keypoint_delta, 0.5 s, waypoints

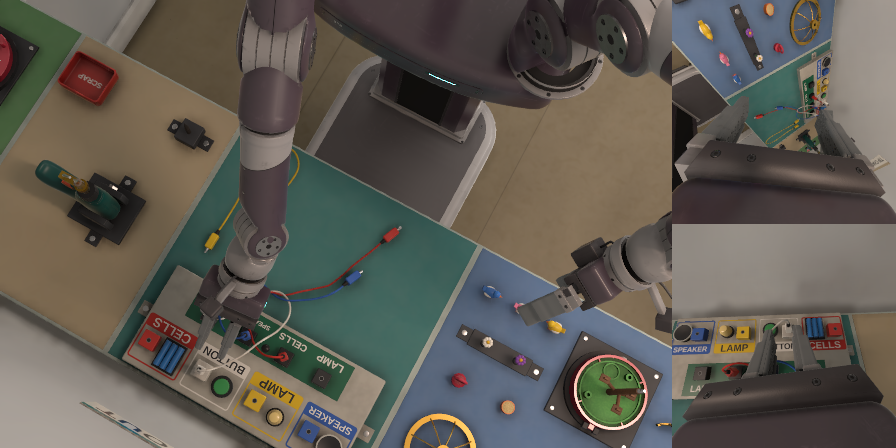R -179 1258 84, -37 66 -65, -91 -11 40, 26. L 303 1126 136, -53 82 -22, -68 -57 -46, 94. Base. Camera 1385, 1 98 21, 100 -1 0

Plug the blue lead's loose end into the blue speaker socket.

R540485548487478486505424444 L500500500500500500500500500 B500500500
